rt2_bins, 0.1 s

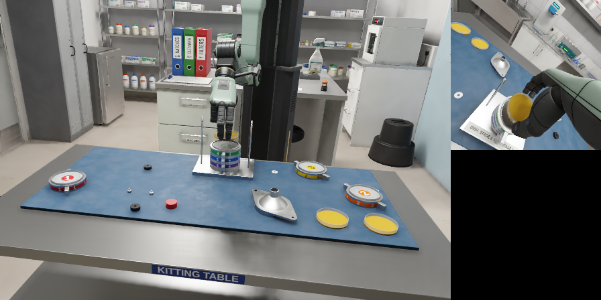R 466 176 150, 1 0 -100, 87 50 1, 75, tips 20 8 148, 30 102 150, 8 102 150, -14 50 71. Base. Camera 1317 778 510, -75 -53 -38, -59 81 4

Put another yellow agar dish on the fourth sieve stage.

0 128 128 128 128 128 128 121 128 128 128 128 128 128 128 128 128 128 128 128 128 128 128
